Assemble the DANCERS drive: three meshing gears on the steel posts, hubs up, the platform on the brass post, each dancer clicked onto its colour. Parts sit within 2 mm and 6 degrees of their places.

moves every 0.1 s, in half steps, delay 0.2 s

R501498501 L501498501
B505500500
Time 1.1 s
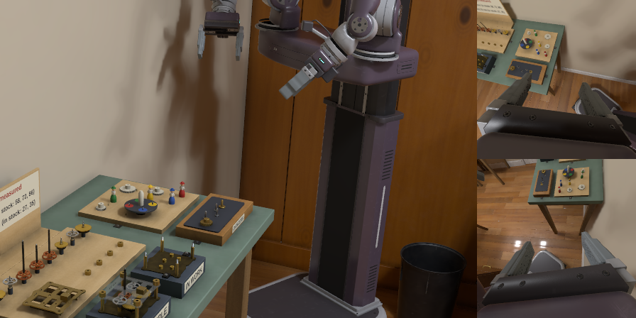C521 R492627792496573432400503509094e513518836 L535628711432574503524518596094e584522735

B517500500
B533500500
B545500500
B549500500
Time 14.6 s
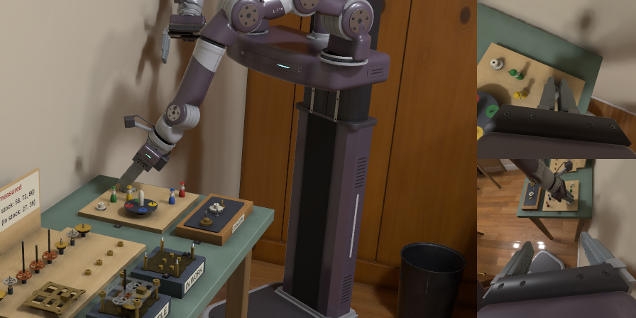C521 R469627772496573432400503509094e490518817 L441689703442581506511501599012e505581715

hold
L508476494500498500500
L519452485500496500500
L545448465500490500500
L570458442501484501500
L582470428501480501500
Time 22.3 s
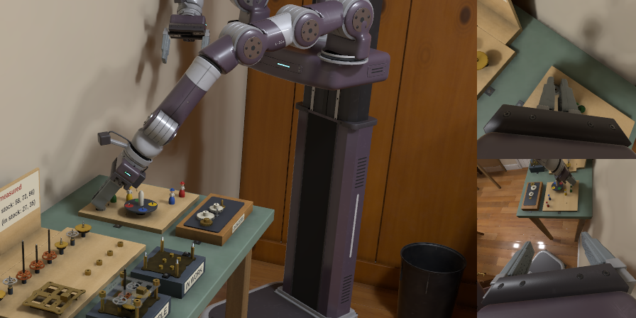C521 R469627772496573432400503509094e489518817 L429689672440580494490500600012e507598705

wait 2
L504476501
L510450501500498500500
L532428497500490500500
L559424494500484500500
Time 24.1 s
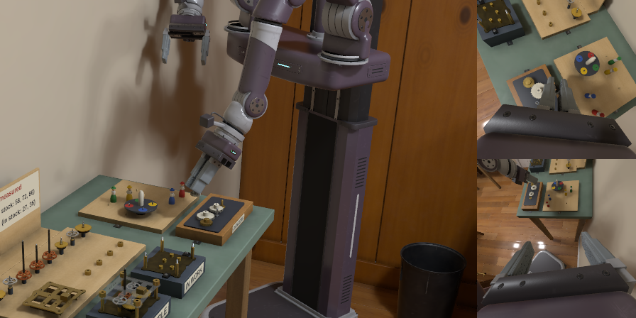C521 R469627772496573432400503509094e489518817 L486675664452580465441499581012e530563702

L523510499
hold
hold
hold
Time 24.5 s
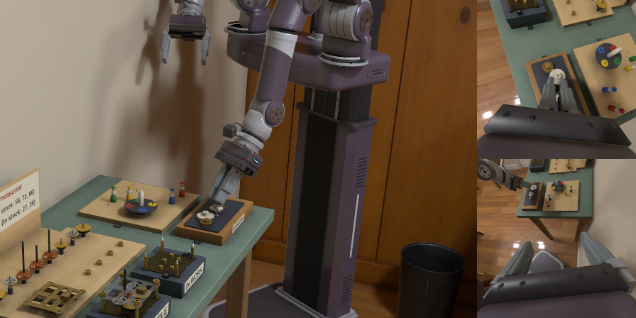C521 R469627772496573432400503509094e489518817 L497679663456580460433500574012e537567704

L500500500
L499502499
L500502500
L500502500
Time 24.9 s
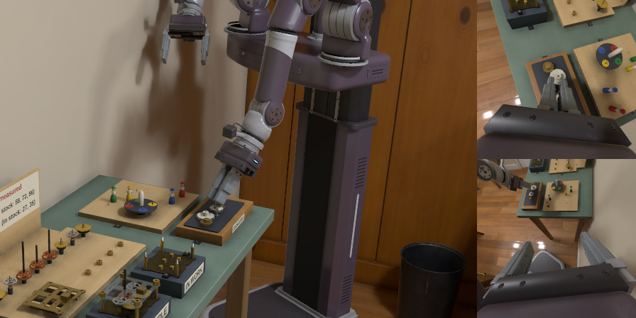C521 R469627772496573432400503509094e489518817 L497679662456580460433500574012e537567705

L501504501
L501506501
L501506501
L501508501
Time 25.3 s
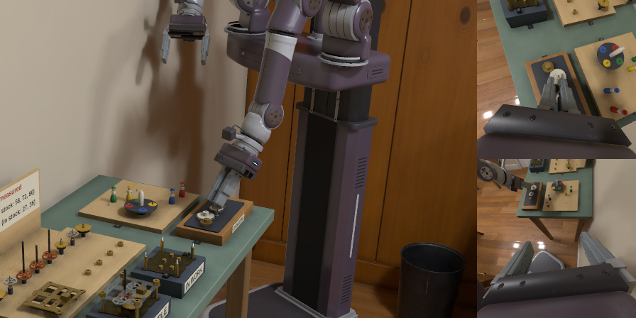C521 R469627772496573432400503509094e489518817 L497680662456580460433500574012e537569704

L501508501
L501508501
L501508501
L501508501
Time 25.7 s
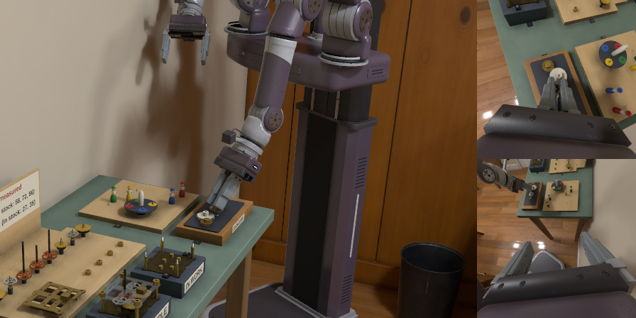C521 R469627772496573432400503509094e489518817 L497682662456580460433500574012e537571704

L500506500
L501506501
L501506501
hold
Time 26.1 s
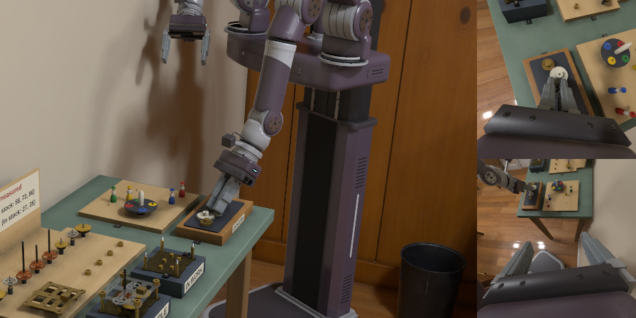C521 R469627772496573432400503509094e489518817 L497684662456580460433500574012e537573704

hold
hold
L500500500500500500500
hold
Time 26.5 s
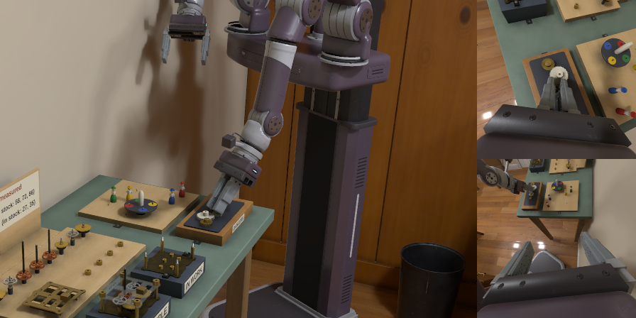C521 R469627772496573432400503509094e489518817 L497685662456580460433500574012e537573705

hold
hold
L501498501
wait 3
L501498501500500500510
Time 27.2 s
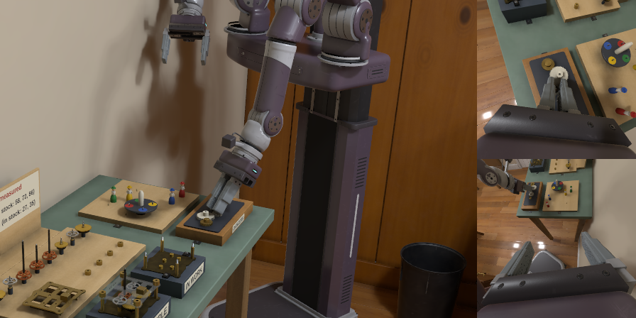C521 R469627772496573432400503509094e489518817 L497685662456580460433500574012e537573705

L501498501500500500507
hold
hold
L500494500
L496472502
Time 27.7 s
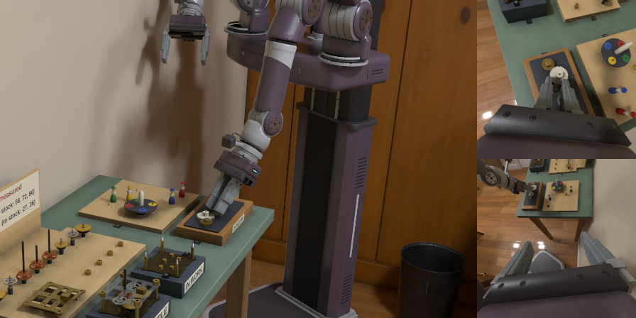C521 R469627772496573432400503509094e489518817 L497685662456580460433500574019e537573705

L483452504500504500507
L447452509501518499500
L409464515501530499512
L391476518503534500500
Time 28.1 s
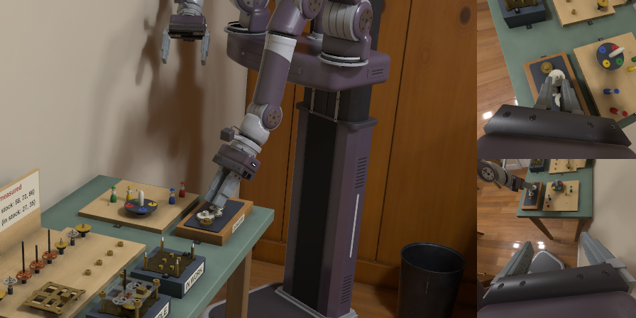C521 R469627772496573432400503509094e489518817 L495679662455580460434500575023e538569706

L385486518503536500500
L388492518501536499500
L393496518501536499500
L413502517501530501500
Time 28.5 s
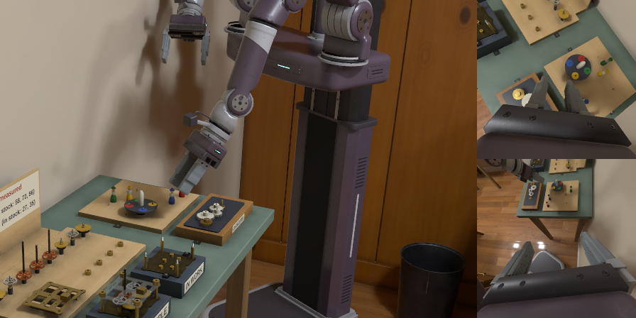C521 R469627772496573432400503509094e489518817 L473674666448581473454500589035e527566705

L439504515501522501500
L468502509
hold
L500498500
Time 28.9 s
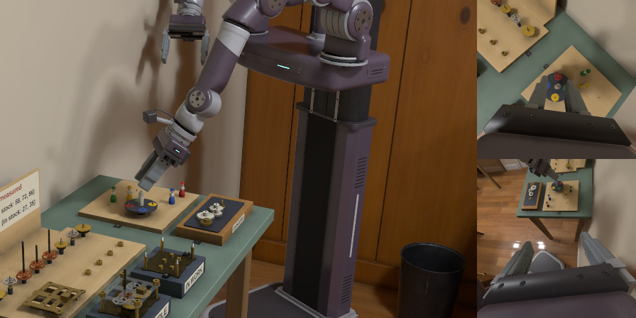C521 R469627772496573432400503509094e489518817 L453674669445582485474500597035e516569702

hold
hold
L501512501500502500495
L503526503
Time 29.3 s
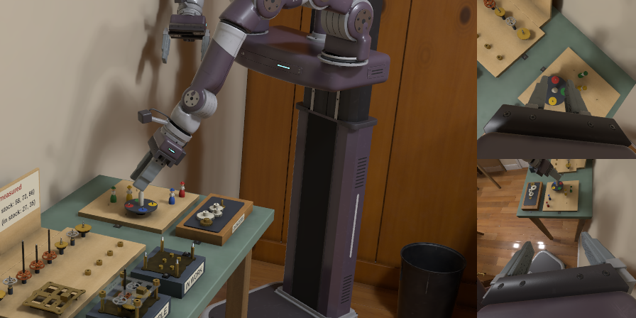C521 R469627772496573432400503509094e489518817 L452675669444582486475499597035e515570702

L503532503
L501528501
L503522503
L503512503
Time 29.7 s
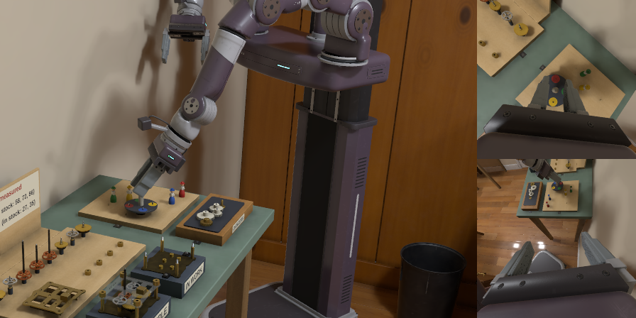C521 R469627772496573432400503509094e489518817 L452679669444582487476499597030e515574702

L501504501
hold
hold
L501498501497498500476
